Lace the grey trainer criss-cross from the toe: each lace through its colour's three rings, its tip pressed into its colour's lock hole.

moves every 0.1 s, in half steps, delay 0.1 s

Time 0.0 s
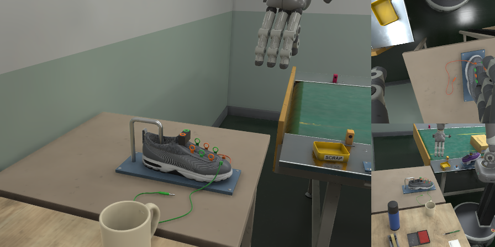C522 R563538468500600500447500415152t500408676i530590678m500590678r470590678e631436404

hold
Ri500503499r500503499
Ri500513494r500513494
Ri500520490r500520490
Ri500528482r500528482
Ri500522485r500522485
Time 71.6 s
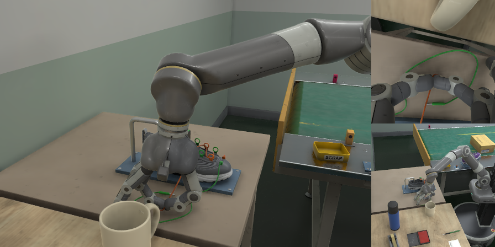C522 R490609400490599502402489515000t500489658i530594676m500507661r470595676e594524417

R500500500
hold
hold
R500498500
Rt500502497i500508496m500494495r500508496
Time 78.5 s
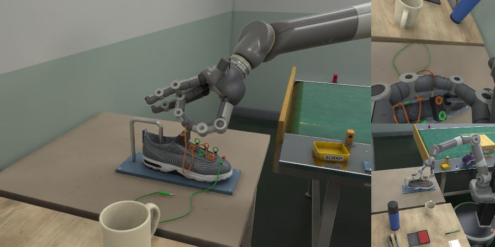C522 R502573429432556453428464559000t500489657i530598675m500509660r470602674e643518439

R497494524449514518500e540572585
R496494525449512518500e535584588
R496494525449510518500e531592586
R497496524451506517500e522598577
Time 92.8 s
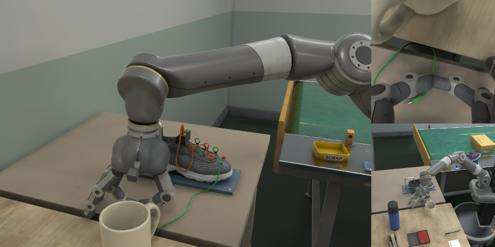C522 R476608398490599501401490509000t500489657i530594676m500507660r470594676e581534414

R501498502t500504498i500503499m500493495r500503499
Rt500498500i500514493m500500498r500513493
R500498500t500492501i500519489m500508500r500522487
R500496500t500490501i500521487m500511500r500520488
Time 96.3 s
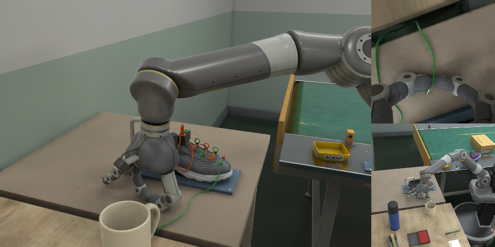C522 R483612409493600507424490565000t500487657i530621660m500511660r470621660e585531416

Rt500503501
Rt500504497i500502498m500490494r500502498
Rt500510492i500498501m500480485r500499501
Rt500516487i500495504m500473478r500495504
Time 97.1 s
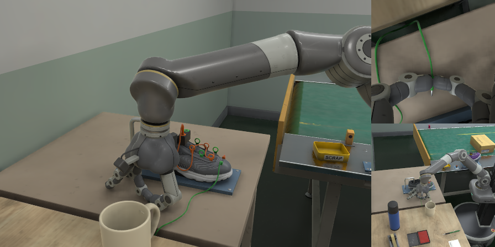C522 R483611410493600507424490565000t500488657i530609670m500509660r470611668e585531416

R510450500
R514434502500500503500t500517488i500496502m500472479r500501499
R518420502501500504500i500493504
R524410503499498506500i500492505e537468494
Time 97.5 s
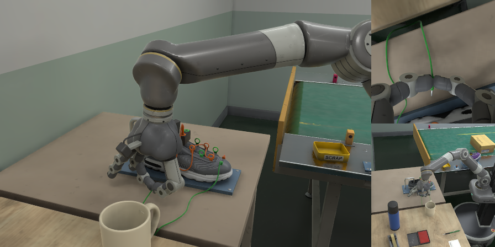C522 R485600410491599507425489565000t500488658i530607670m500509660r470603673e590525413

R533412502497500507500e548464498
R541422506497500510500
R553438507499500516500
R565456506497500519500
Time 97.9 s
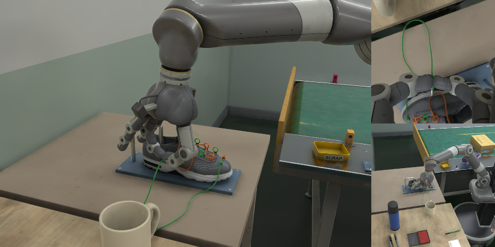C522 R492581410484599505425484565000t500488658i530600675m500509660r470603673e605515412

R568476506497500519500
R562492505495498518500e601448446
R559500505495500518500
R558498506495500518500
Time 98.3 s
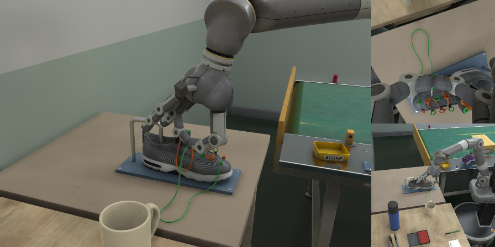C522 R506577412469595503428475565000t500488658i530600675m500509660r470603673e629503401

R556500507495500518500
R555504505495500518500
R555504505495500518500
R551504513493500522500e539502402
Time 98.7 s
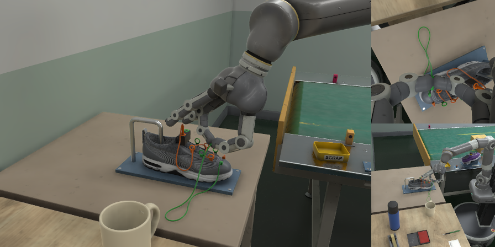C522 R519577413456590501432466565000t500488658i530600675m500509660r470603673e641499376

R546506524493500529500e543506436
R522510536493498532500
R495516545495498531500
R472526551496500525500
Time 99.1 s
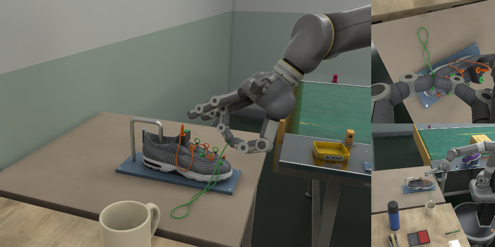C522 R525579419438578497440455566000t500488658i530600675m500509660r470603673e647500370

R462528551495500521500
R463528541496500515500
R470526533499502508500
R482520520499500506500
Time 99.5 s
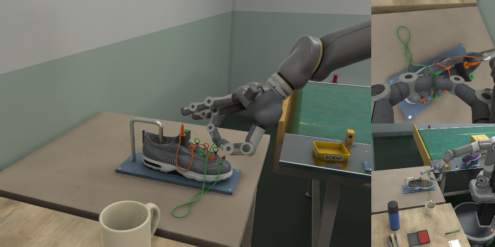C522 R518585430428569494447450568000t500488658i530600675m500509660r470603673e642499383

R488514511500500503500
R495508506
hold
hold
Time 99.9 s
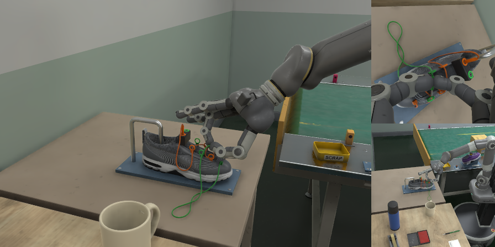C522 R516587432427568494448449568000t500488658i530600675m500509660r470603673e641499386

hold
R501504502502500499500
R503508505502498496500
R505510507505498494500
R506510508506498491500
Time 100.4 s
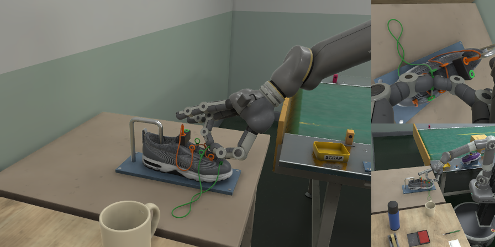C522 R516589433428569495446449567000t500488658i530600675m500509660r470603673e641499387

R506508508508498490500
R505508511508498490500
R505508511t500517487m500473480
R507508510
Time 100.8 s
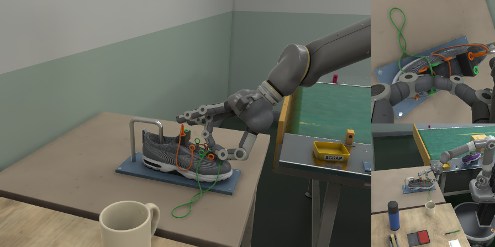C522 R517591435433574498442449563000t500488658i530600675m500509660r470603673e640499388

R507506510500500503500
R506502508498500504500
R503502505
hold
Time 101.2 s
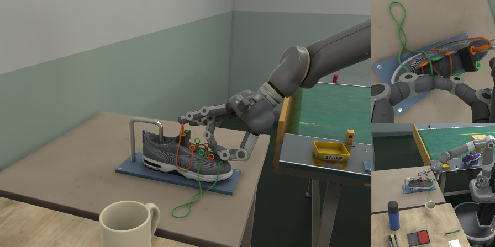C522 R519592437432573497442449564000t500488658i530600675m500509660r470603673e640500388

hold
hold
Rt500509494m500485491r500503499
Rt500501500m500499500r500501500
Rt500498500m500501500
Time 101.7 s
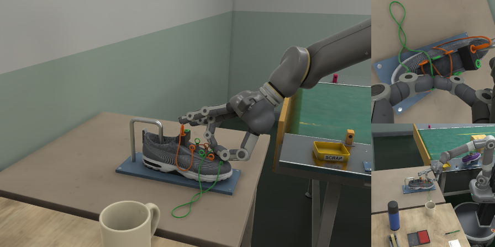C522 R519592437432573497442449564000t500488658i530600675m500509660r470604673e640500388

Rt500497500m500503500
Rt500496500m500504500
Rt500496500i500509494m500505500r500509494
Ri500514491r500516489
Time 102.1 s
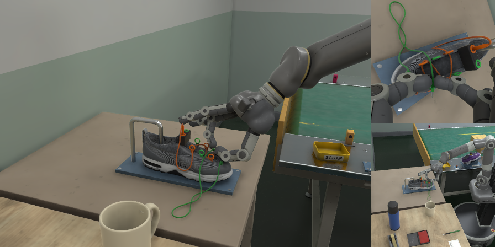C522 R519592437432573497442449564004t500485658i530601674m500512661r470603674e640500388

Ri500515490r500513491
Ri500515489r500515489
Ri500512491
R501496502i500509493r500508493
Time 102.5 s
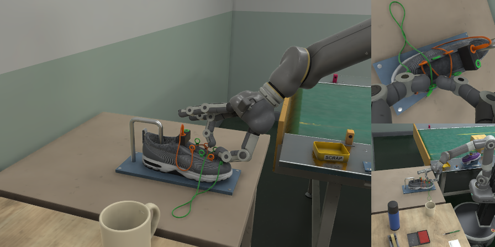C522 R519592437432573497442449564008t500483658i530619661m500515661r470619662e640500388

R503492500i500505496r500505495
R506490501497496500500r500503497
R509492506492494499500
R511496512484490499500
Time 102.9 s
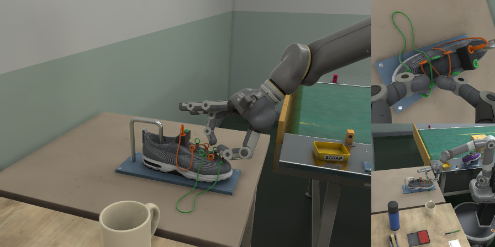C522 R520590437432573494441451564008t500483658i530624657m500515661r470624657e640500389

R511502516478486500500
R510506522474484501500
R512512524470482502500
R510514522469480505500
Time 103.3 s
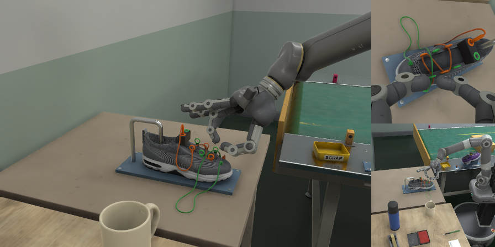C522 R523591441434570472433463565008t500483658i530624657m500515661r470624657e636502402

R510514522471480503500
R508512519475484503500
R506510515481488504500
R504506509487492502500
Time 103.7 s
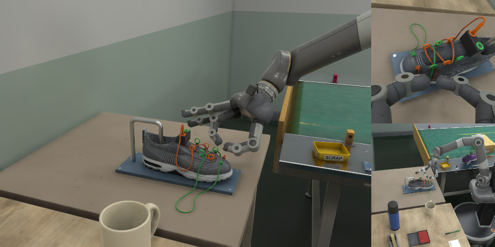C522 R524594444437562453427472562008t500483658i530624657m500515661r470624657e633506415

R502502503
R500500500498500501500
hold
hold
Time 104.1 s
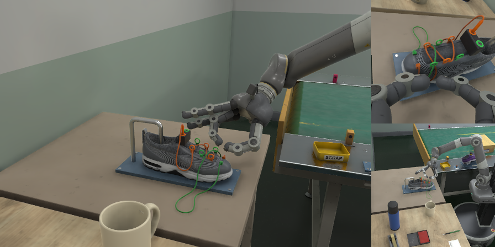C522 R525594445437559449426474562008t500483658i530624657m500515661r470624657e632508420

hold
hold
hold
hold
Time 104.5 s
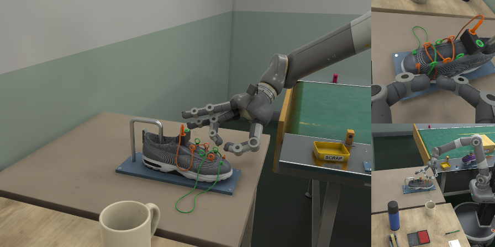C522 R525594445437559449426474562008t500483658i530624657m500515661r470624657e632508420

hold
hold
R498504494t500498500m500502499
R496510491
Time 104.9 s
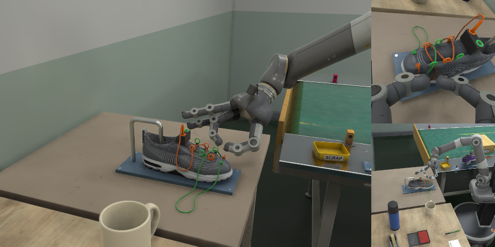C522 R525594445437559449426474562008t500483658i530624657m500515660r470624657e632508420

R494512487t500498500
R492512489500502500500m500501500
R491510491
R493508493
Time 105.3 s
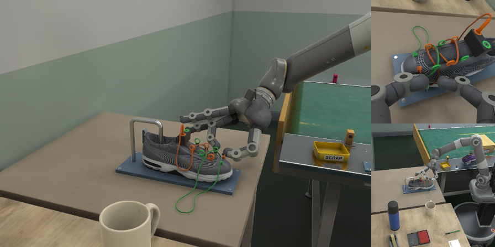C522 R523597442437559450426474562012t500481658i530624657m500516660r470624657e632508420

hold
hold
hold
R499500498t500505500m500495500
hold
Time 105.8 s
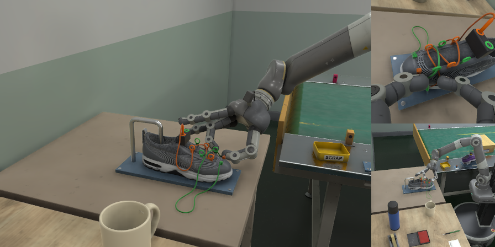C522 R522598442437559450426474562012t500481658i530624657m500516660r470624657e631508420

Rt500505500
Rt500504500m500495500
Rt500503500m500495500
Rt500503500
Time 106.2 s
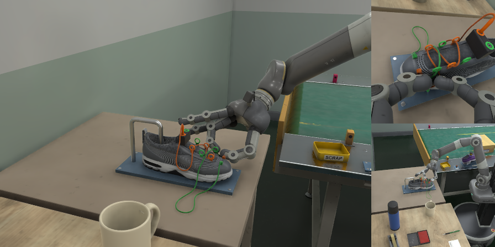C522 R522598441437559450426474562001t500487658i530624657m500510660r470624657e631508420

Rt500504500m500495500
Rt500504500m500495500
Rt500505500m500494500
Rt500505499
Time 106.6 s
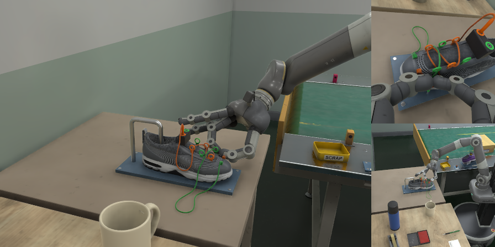C522 R522597442437559450426474562000t500489659i530624657m500508661r470624657e631508420

Rt500506499
Rt500502498m500495497
Rt500504496i500499501m500491494r500498502
Rt500507495i500495505m500487492r500494505
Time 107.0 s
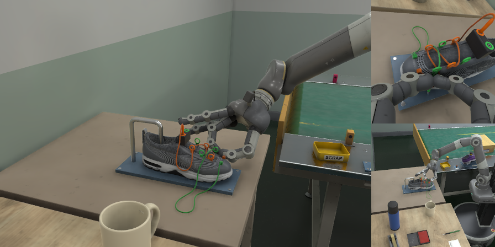C522 R522597442437559450426474562000t500489660i530624657m500508663r470624657e631508420

Rt500508495i500491508m500486492r500493506
Ri500491507r500492506
Ri500492506r500492506
Ri500492506r500492506
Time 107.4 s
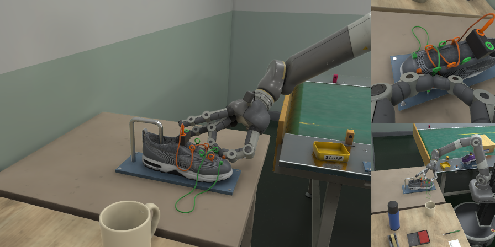C522 R522597442437559450426474562000t500489659i530616665m500507661r470616663e631508420

Ri500492505r500492505
Ri500492505r500492505
R500500503r500492505
R501498509i500494503r500492505
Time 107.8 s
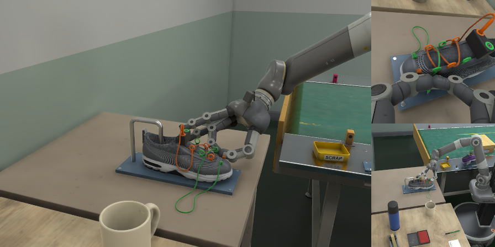C522 R522597442437559450426474562000t500489659i530606671m500507662r470607670e631508420

R501496516503500498500i500494503r500492504
R496494525508500494500i500494503r500492504
R484492533514500488500i500494503r500494503
R475494542519498485500i500495502r500496502
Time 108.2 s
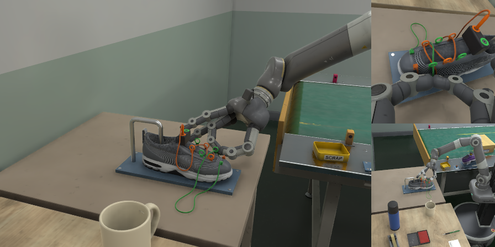C522 R522597446439563452425474561000t500489659i530600674m500507662r470598675e630509420

R466492546525498480500
R458492549529498475500i500497501
R453494545532496473500
R449496543532496473500
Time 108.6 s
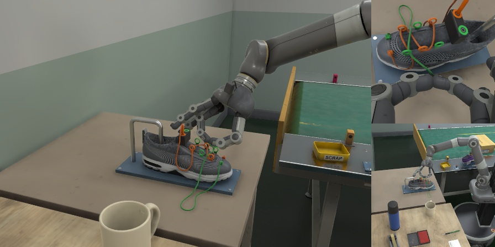C522 R515595455450578463421475556000t500489659i530595676m500507662r470595676e623511422

R450496537532496473500
R453498530531496474500
R464504525529496475500
R482510523526496477500
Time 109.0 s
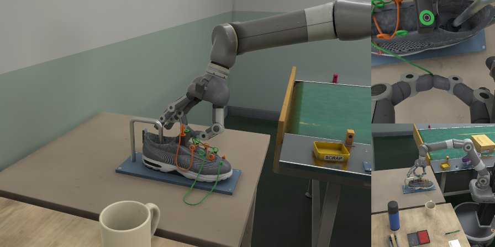C522 R504595465471594483414482547000t500489659i530595676m500507662r470595676e605520423

R503518518522498482500
R524526510519498485500
R539530507514498488500
R548534506510498490500
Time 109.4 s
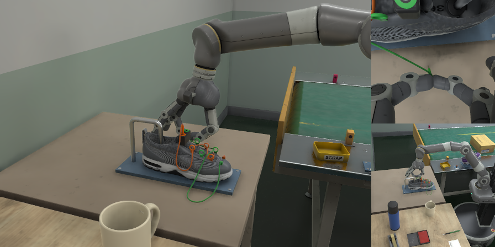C522 R506600468484599497410487542000t500489659i530595676m500507662r470595676e603520420

R552532508509498491500
R548526506507498493500
R539520504504500495500
R532516504502500496500
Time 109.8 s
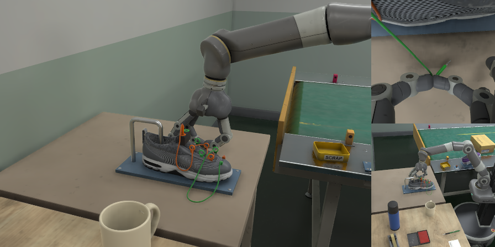C522 R517607470489599503409489541000t500489659i530595676m500507662r470595676e607516417

R519510503503500498500
R507506500
hold
R500500500
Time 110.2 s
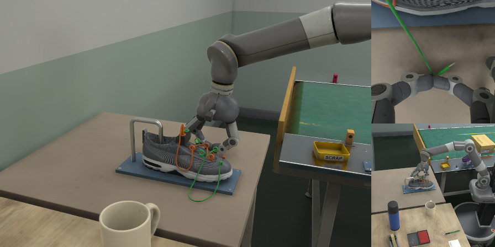C522 R521609470490599504409489541000t500489659i530595676m500507662r470595676e608515416

hold
hold
hold
hold
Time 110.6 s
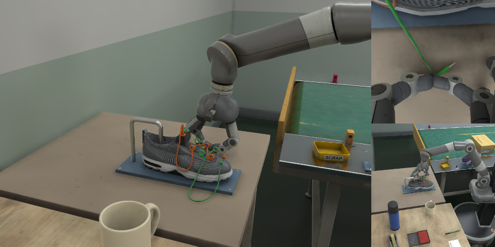C522 R521609470491599504409490541000t500489659i530595676m500507662r470595676e608515416

R500498500t500506496i500503499m500490493r500503499
Rt500500497i500514493m500498496r500514493
R500498500t500492499i500522488m500508498r500521487
R500498500t500490499i500521487m500512499r500522486
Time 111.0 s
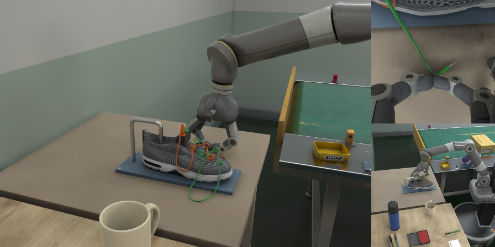C522 R521608470491599504409490541000t500489658i530602673m500508661r470603673e608515416

R500494500499508498500t500491501i500514489m500510500r500518486
R498490501499516498500r500511491
R497486502500528500500t500498500i500505496
R497484502500542500500i500504496r500503497
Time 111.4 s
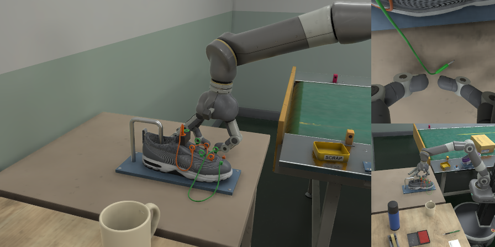C522 R520607471492600505413490548015t500480658i530616664m500518660r470620661e607515416

R497486502499556498500
R495488503499564498500i500505496
R495490503500562500500i500504497r500503497
R496490501502556499500
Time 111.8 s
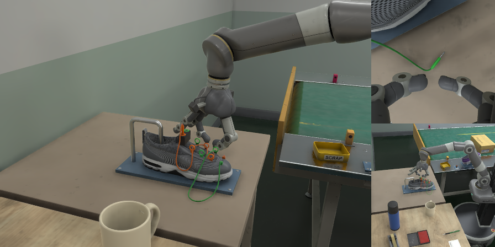C522 R520604471495600507442491581016t500479658i530618663m500518660r470619662e604516413

R497490502502546499500i500505496r500503497
R497494502501534502500i500504496r500506494
R498496501501518502500
R500498500i500503497r500507494
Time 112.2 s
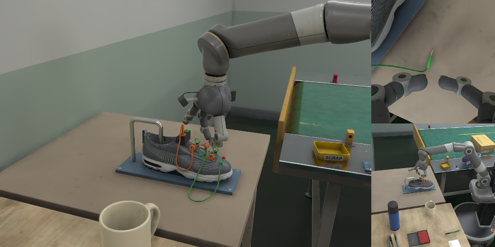C522 R519602472497600509468491594016t500479658i530622659m500518660r470618663e602516412

Ri500503497
Rr500503497
Rr500503497
Ri500503497
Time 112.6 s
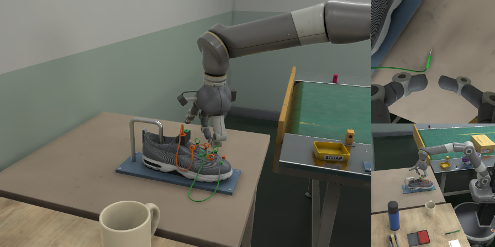C522 R519602472497600509470490595016t500479658i530620661m500518660r470622659e602516412

Rr500505496
hold
Ri500503497r500503497
hold
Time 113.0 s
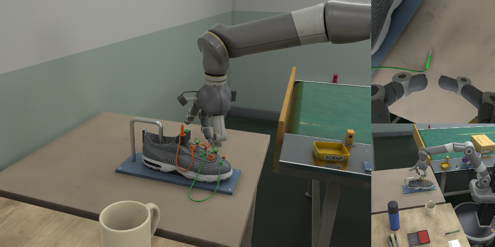C522 R519602472497600509470490595016t500479658i530619662m500518660r470625657e602516412

Ri500503497
Ri500506494
Ri500507494
hold
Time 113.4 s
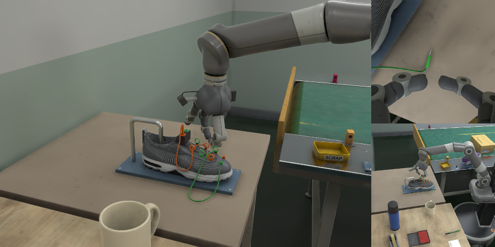C522 R519602472497600509470490595016t500479658i530618663m500518660r470625657e602516412

Ri500503497
Ri500503497
hold
Ri500503497
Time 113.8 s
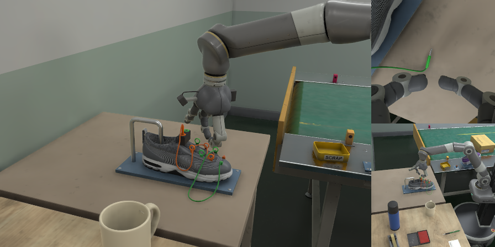C522 R519602472497600509470490595016t500479658i530620661m500518660r470625657e602516412

Ri500505496
hold
hold
hold
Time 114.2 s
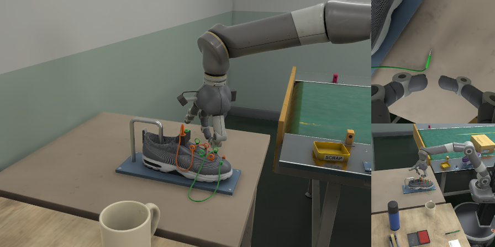C522 R519602472497600509470490595016t500479658i530623659m500518660r470625657e602516412

hold
hold
hold
hold
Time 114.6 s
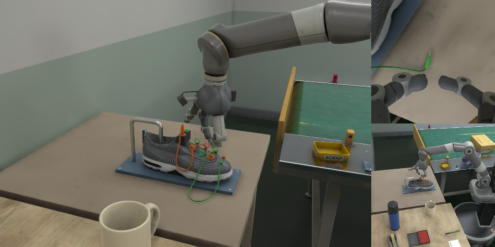C522 R519602472497600509470490595016t500479658i530623658m500518660r470625657e602516412

hold
hold
hold
hold
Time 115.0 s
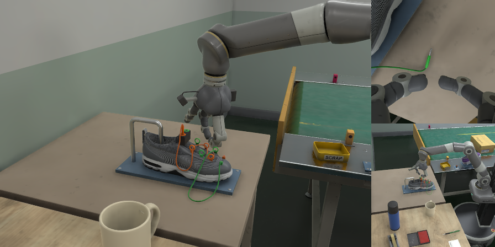C522 R519602472497600509470490595016t500479658i530623658m500518660r470625657e602516412

hold
hold
hold
hold
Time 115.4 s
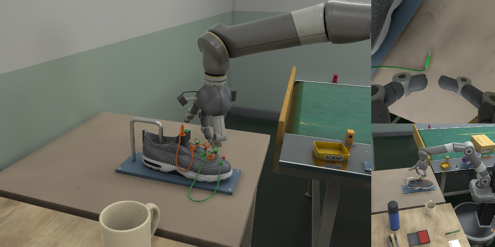C522 R519602472497600509470490595016t500479658i530623658m500518660r470625657e602516412

hold
hold
hold
R498512497500510500500t500502500i500501499m500498500
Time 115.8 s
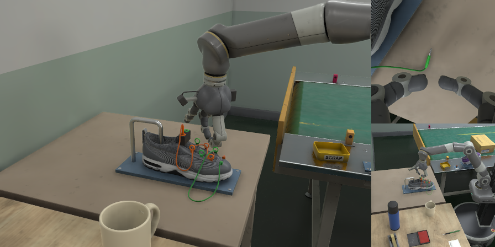C522 R519602472497600509470490595016t500479658i530623658m500518660r470625657e602516412

R497524492500518500500t500501500m500498499r500499501
R496532491500520500500t500503499i500499501m500495498r500496504
R496532491500518500500t500501500i500502498m500499500r500500501e493504505
R498526494500512500500t500502499i500501499m500497499r500498502
